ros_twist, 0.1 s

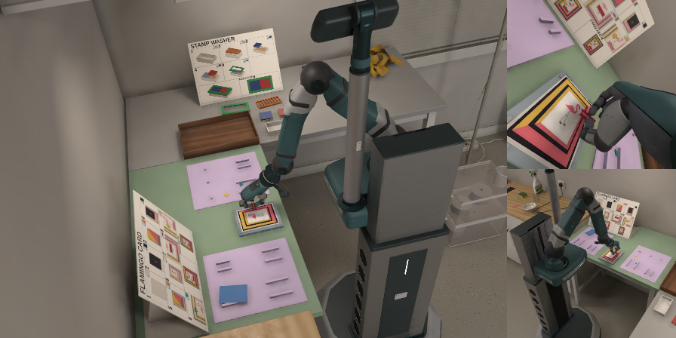R 191 455 36, 20 2 -98, 4 100 2, 2, tips 18 33 107, 19 56 108, 7 44 68. Base. Camera -1077 608 1360, 74 -10 -67, -21 -97 -9

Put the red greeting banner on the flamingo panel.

twist: {linear: {x: -0.075, y: -0.110, z: -0.014}, angular: {x: 0.05, y: 0.04, z: 0.07}}
gripper: {position: 0.000}
thumb: {thumb_x: 0.000, thumb_y: 0.000, thumb_z: 0.000}
index: {index_x: 0.000, index_y: 0.000, index_z: 0.000}
middle: {middle_x: 0.000, middle_y: 0.000, middle_z: 0.000}
cmd_vel: {linear: {x: 0.000, y: 0.000}, angular: {z: 0.00}}
